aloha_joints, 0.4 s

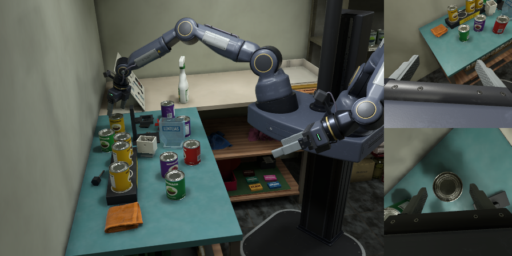R joints 62 55 18 49 138 -47 36, 418 -763 114, 11 -32 -94, -95 -31 0, 83. L joints 18 21 0 121 69 43 26, 457 151 283, 44 -74 -51, -90 -37 -24, 110. Torso joints 560. Base. Camera 1189 619 766, -60 -67 -44, -73 68 -4
[0.313, 0.363, -0.004, 2.113, 1.199, 0.751, 0.454, 1.00, 1.082, 0.957, 0.311, 0.848, 2.406, -0.813, 0.621, 0.75, 0.560, 0.000, 0.000, 0.000]

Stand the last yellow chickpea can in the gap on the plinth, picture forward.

[0.314, 0.364, -0.004, 2.113, 1.199, 0.751, 0.454, 1.00, 1.085, 1.073, 0.314, 0.742, 2.394, -0.794, 0.598, 0.75, 0.560, 0.000, 0.000, 0.000]
